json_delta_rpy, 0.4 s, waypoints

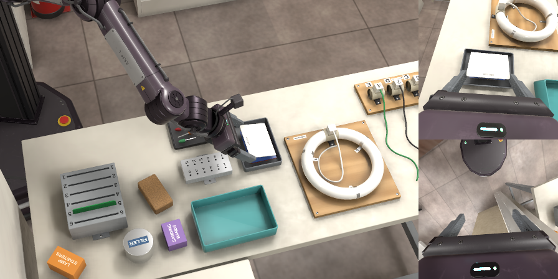R 375 18 263, 0 0 -100, 0 100 0, 110. L 335 836 42, -21 60 -77, 94 33 0, 99. Base. Camera 1220 800 1395, -54 -3 -84, -9 100 2

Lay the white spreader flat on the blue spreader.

{"right": {"position": {"x": -0.1, "y": 0.3, "z": 0.0}}, "left": {"position": {"x": -1.7, "y": 3.1, "z": -12.6}, "rotation": {"roll": -0.1, "pitch": 0.1, "yaw": 0.0}, "grip": 1.00}}
